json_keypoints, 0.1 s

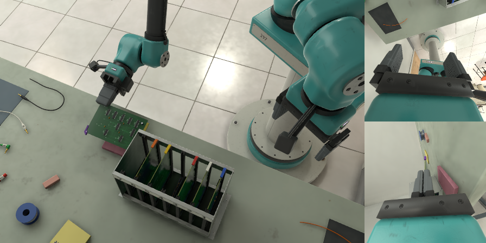R 775 -213 73, 88 42 -21, -19 -9 -98, 1. L 582 266 377, 0 0 -100, 0 -100 0, 94. Camera 939 375 922, -31 -40 -86, -79 61 0
{"right": {"points": [668.9, -263.9, 98.8, 776.5, -212.1, 83.3, 772.5, -214.0, 63.1]}, "left": {"points": [581.9, 266.2, 496.8, 581.9, 209.0, 376.9, 582.0, 323.0, 376.7]}}

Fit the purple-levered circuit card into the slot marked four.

{"right": {"points": [671.6, -281.0, 100.9, 777.7, -224.6, 92.3, 775.4, -226.7, 72.6]}, "left": {"points": [584.8, 257.3, 497.8, 582.9, 220.1, 377.8, 586.8, 294.0, 377.7]}}
